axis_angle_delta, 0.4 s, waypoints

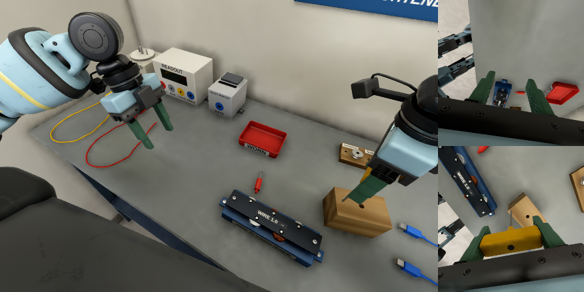R 430 -147 190, 0 0 -100, 92 -39 0, 75. L 419 270 155, -7 -34 -94, 98 -18 -1, 56. Base. Camera 175 27 483, 61 23 -76, 36 -93 0

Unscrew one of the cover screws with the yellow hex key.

right position: -1.8 7.4 0.9; rotation: 0.00 0.00 -1.00 46.8; gripper: 6.4
left position: 0.0 0.0 0.1; rotation: -0.40 -0.92 0.04 0.1
base: 0.0 0.0 0.0
